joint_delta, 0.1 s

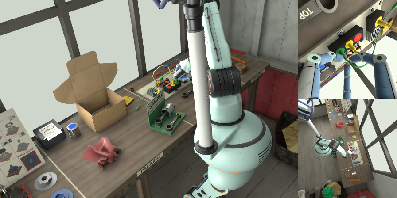R joints 43 37 119 -94 -42 29, 434 -219 79, 56 30 -77, 66 39 64, 22, tips 0 -20 133, 16 9 132, -16 9 132. Torso joints 300. Base. Camera -510 840 947, 62 -53 -58, -70 -70 -11

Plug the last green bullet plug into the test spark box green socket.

R500500500500500500505t500499499i502502500m498501500 B500500500
